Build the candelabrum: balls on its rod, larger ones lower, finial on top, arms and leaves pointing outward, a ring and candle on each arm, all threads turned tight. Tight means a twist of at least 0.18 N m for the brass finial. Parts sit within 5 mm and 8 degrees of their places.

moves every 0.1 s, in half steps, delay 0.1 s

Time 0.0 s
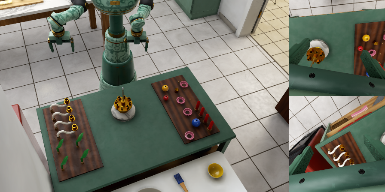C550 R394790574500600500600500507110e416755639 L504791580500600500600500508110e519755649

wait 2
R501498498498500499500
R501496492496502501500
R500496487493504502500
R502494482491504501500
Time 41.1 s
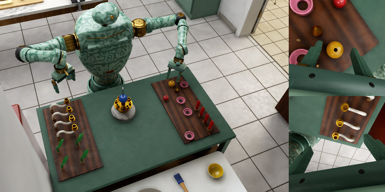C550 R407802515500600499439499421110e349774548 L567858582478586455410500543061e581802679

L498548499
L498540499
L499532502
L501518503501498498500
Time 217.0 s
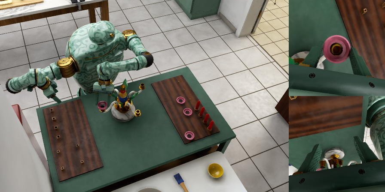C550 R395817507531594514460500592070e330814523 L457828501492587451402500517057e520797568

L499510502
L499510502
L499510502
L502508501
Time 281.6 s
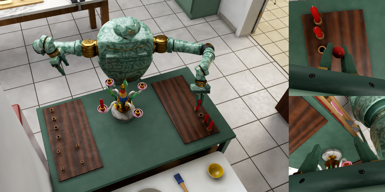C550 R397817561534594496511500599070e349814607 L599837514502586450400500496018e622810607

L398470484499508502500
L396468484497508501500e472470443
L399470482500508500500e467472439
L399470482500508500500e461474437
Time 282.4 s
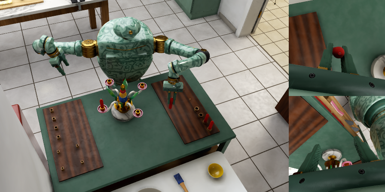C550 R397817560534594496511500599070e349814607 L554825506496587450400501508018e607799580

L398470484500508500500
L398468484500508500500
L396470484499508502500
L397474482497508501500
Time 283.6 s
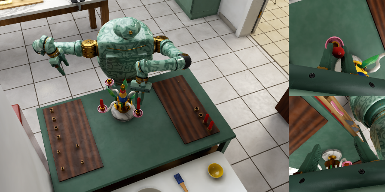C550 R397817560534594496511500599070e349814607 L509817498491586451402500519018e575790559

L500504494
L500504494
L498504493
L499504491502500501500
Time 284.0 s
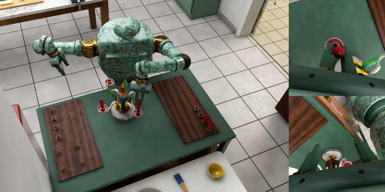C550 R397817560534594496511500599070e349814607 L509818497490587452402499519018e575790558

L499504491
L498504493
L497504495
L499506497
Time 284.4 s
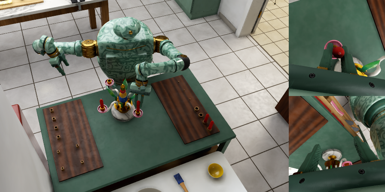C550 R397817560534594496511500599070e349814607 L508819494490587452402499519018e573791558

L500510500
L500510500
L500510500
L499508502
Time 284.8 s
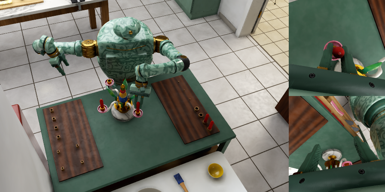C550 R397817560534594496511500599070e349814607 L508821494490587452402499519018e573792557

L501508503
L501510503
L499510502502500501500
L499510502
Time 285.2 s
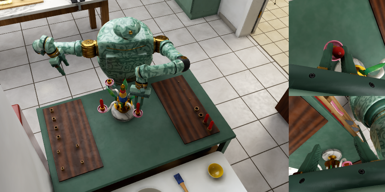C550 R397817560534594496511500599070e349814607 L508823494490587452402499519018e574794557

L499510502
L500510500
L500508500
L499506502
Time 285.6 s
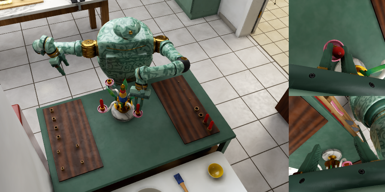C550 R397817560534594496511500599070e349814607 L508826494490588453402499519018e574795557

hold
L500500500500500500500
L499498502
hold
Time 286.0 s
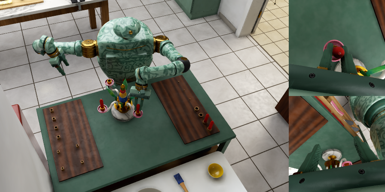C550 R397817560534594496511500599070e349814607 L508826494490587452402499519018e574795557

hold
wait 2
L500500500500500500516
L499500502
L499500502
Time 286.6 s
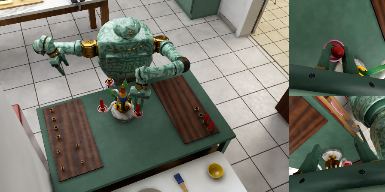C550 R397817560534594496511500599070e349814607 L508826494490587452402499519035e574795557

hold
hold
L503484505
L503460511500500500506
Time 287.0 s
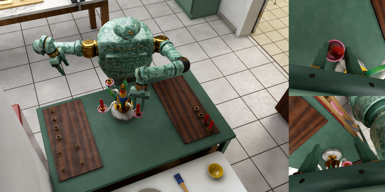C550 R397817560534594496511500599070e349814607 L508826494490587453402499519034e574795557

L515438519
L536424526501498498500
L564442524500496500500
L589478518500494500500
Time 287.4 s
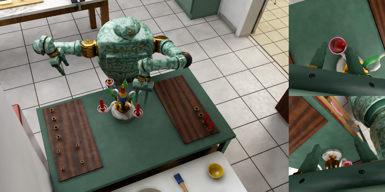C550 R397817560534594496511500599070e349814607 L514812498491587452402499518040e577788560

L606510509500494500500
L608522505500492500500
L608526505501492498500
L607526507501492498500
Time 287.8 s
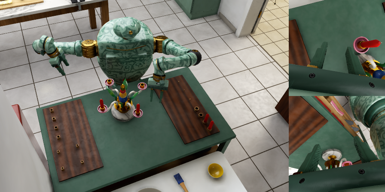C550 R397817560534594496511500599070e349814607 L536814500493587451401499513040e592790568

L608526505500492500500
L608526505500492500500
L608526505500492500500
L608526505501492498500
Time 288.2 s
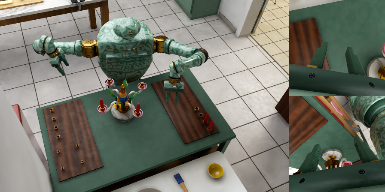C550 R397817560534594496511500599070e349814607 L559820501496587451400499507040e605796579

L606526504501492498500
L606526504498492499500
L605524506498492499500
L607526507500492500500
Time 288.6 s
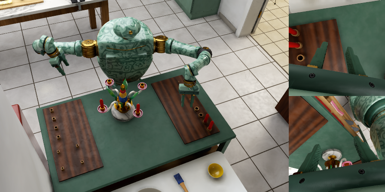C550 R397817560534594496511500599070e349814607 L583826502499587450400499501040e614802589

L606526504500492500500
L604526504499492497500
L597538506499492497500
L586556506500492500500
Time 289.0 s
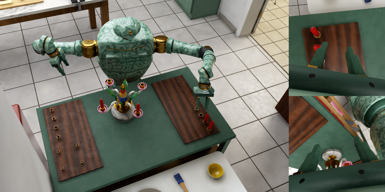C550 R397817560534594496511500599070e349814607 L606832502502587450400500496040e618806597

L560560504
L529556501
L508536501499498497500
hold
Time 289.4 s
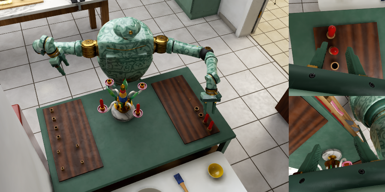C550 R397817560534594496511500599070e349814607 L617845503503587451400499493040e620812601

hold
hold
hold
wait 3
L500518500
